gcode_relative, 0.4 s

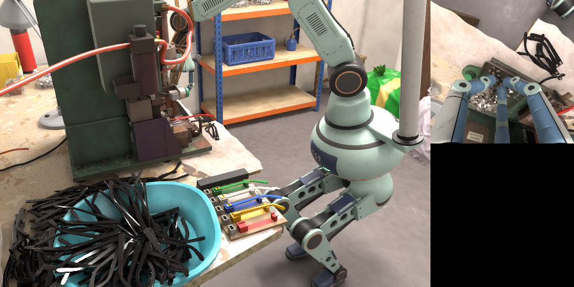R 474 -280 92, 14 -1 -99, 1 100 0, 11, tips 0 -21 147, 9 5 147, -8 4 146. Base. Camera 848 926 593, -34 -80 -49, -92 40 -3

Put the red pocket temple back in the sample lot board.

G91 G1 X-13.4 Y75.2 Z5.6 A0.0 B0.0 C0.0 S10.6
